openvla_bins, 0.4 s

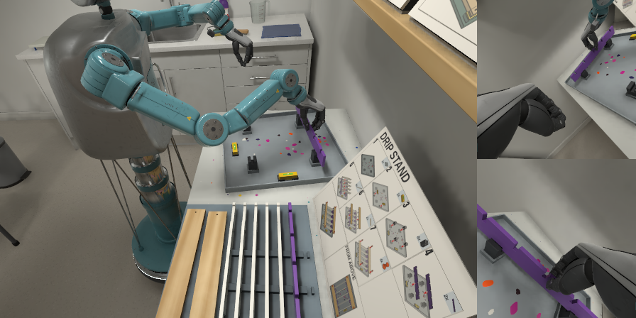R 256 -116 1008, 7 76 65, 99 -12 3, 3, tips 15 38 125, 20 55 124, 4 55 127. L 22 -402 1187, 8 76 64, -99 -3 15, 0, tips 14 -42 123, 21 -50 125, 4 -49 124. Base. Camera 675, -8 -76 -65

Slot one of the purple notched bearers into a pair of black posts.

129 137 136 128 128 128 0 128 128 128 128 128 128 128 128 128 128 128 128 128 128 128 0 128 128 128 128 128 128 128 128 128 128 128 128
